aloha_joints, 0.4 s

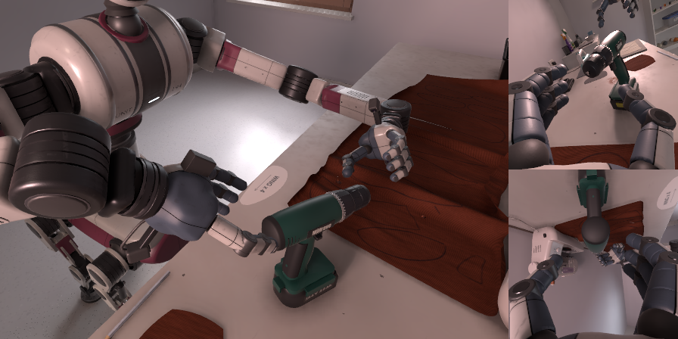R joints 132 65 95 98 122 61 58, 697 -229 254, 34 68 -65, -90 45 0, 84, tips 0 -52 145, 23 50 147, 0 50 147, -23 50 147. L joints 95 30 125 60 -32 -65 -23, 784 67 191, 6 -100 0, -86 -6 -50, 68, tips 0 44 145, 23 -42 147, 0 -42 147, -23 -42 147. Torso joints 53. Camera 880 -495 580, -43 67 -60, 84 55 1
[1.657, 0.526, 2.179, 1.052, -0.567, -1.131, -0.399, 0.54, 0.000, 0.044, 0.145, 0.023, -0.042, 0.147, 0.000, -0.042, 0.147, -0.023, -0.042, 0.147, 2.295, 1.128, 1.657, 1.716, 2.131, 1.058, 1.006, 0.66, 0.000, -0.052, 0.145, 0.023, 0.050, 0.147, 0.000, 0.050, 0.147, -0.023, 0.050, 0.147, 0.053]

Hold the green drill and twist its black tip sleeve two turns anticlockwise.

[1.667, 0.512, 2.175, 1.030, -0.567, -1.144, -0.402, 0.52, 0.000, 0.040, 0.145, 0.023, -0.041, 0.147, 0.000, -0.041, 0.147, -0.023, -0.041, 0.147, 2.289, 1.122, 1.651, 1.724, 2.123, 1.043, 1.013, 0.67, 0.000, -0.052, 0.145, 0.023, 0.050, 0.147, 0.000, 0.050, 0.147, -0.023, 0.050, 0.147, 0.053]
